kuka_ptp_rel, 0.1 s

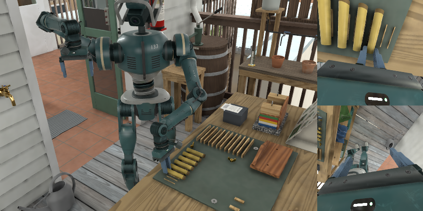R joints -10 128 33 112 -49 92 -143, 351 -300 444, 0 0 -100, 0 -100 0, 110. L joints 56 9 -70 61 -138 85 99, 553 79 26, 15 15 -98, 76 -64 2, 19. Torso joints 483. Base. Camera 1578 -11 920, -88 5 -47, 7 100 -3

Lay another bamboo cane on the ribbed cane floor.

L: GRIP(0.0)
